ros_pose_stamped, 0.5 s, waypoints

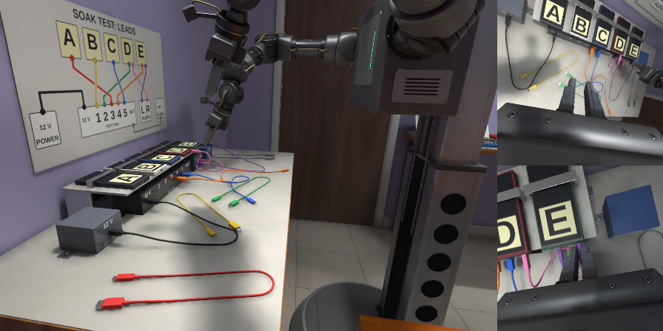R 642 -141 97, 48 0 -88, -1 -100 0, 8. L 502 235 305, 39 -28 -87, 0 -95 31, 16. Base. Camera 314 874 321, 15 -95 -29, -99 -16 2
right_pose: {position: {x: 0.6421, y: -0.1406, z: 0.0973}, orientation: {x: -0.968, y: 0.005, z: -0.249, w: 0.000}}
right_gripper: {position: 0.0076}
left_pose: {position: {x: 0.5019, y: 0.2352, z: 0.3053}, orientation: {x: 0.968, y: 0.031, z: 0.199, w: 0.153}}
left_gripper: {position: 0.0158}
base: {forward: 0.0000, left: 0.0000, turn_left: 0.000}

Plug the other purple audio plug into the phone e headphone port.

right_pose: {position: {x: 0.6435, y: -0.1409, z: 0.0969}, orientation: {x: -0.966, y: 0.002, z: -0.259, w: -0.001}}
right_gripper: {position: 0.0226}
left_pose: {position: {x: 0.5045, y: 0.2353, z: 0.3040}, orientation: {x: 0.968, y: 0.031, z: 0.197, w: 0.153}}
base: {forward: 0.0005, left: 0.0000, turn_left: 0.001}
